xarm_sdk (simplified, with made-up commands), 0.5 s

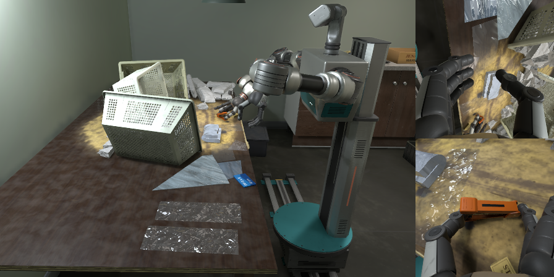R 507 -337 777, 71 40 -58, 44 -89 -9, 81, tips 0 -36 147, 23 101 131, 0 63 150, -23 105 126. L 428 114 921, 47 0 -88, 88 0 47, 36, tips 0 27 144, 23 -26 147, 0 -26 147, -23 -26 147. Base. Camera 586 1457 1429, 1 -91 -41, -100 -1 1
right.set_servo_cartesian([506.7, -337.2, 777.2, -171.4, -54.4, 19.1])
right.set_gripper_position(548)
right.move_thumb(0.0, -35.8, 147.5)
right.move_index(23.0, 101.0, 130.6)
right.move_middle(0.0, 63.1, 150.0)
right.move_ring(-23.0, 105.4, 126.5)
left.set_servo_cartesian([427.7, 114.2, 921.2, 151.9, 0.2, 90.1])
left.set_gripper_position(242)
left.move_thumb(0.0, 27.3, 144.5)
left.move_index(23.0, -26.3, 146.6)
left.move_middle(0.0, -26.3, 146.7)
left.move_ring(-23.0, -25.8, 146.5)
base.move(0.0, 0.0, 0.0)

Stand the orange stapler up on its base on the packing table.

right.set_servo_cartesian([505.9, -337.2, 775.4, -170.0, -54.3, 17.9])
right.set_gripper_position(742)
right.move_thumb(0.0, -71.9, 141.5)
right.move_index(23.0, 105.3, 126.1)
right.move_middle(0.0, 59.7, 153.5)
right.move_ring(-23.0, 107.5, 124.1)
left.set_servo_cartesian([427.7, 114.0, 921.4, 151.9, 0.2, 90.1])
left.set_gripper_position(244)
left.move_thumb(0.0, 27.2, 144.5)
left.move_index(23.0, -26.1, 146.6)
left.move_middle(0.0, -26.2, 146.7)
left.move_ring(-23.0, -25.7, 146.9)
